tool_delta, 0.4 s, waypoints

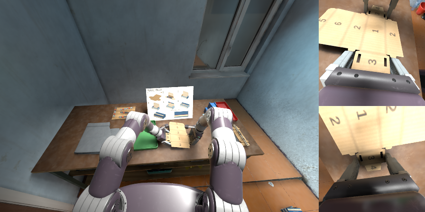R 260 826 482, -17 99 0, -3 -1 100, 77. L 82 820 478, 69 72 2, 3 1 -100, 94. Base. Camera 843, 0 69 72, 100 0 0

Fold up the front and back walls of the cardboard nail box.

R500500500500500500517 L500500500499499502500 B500500500
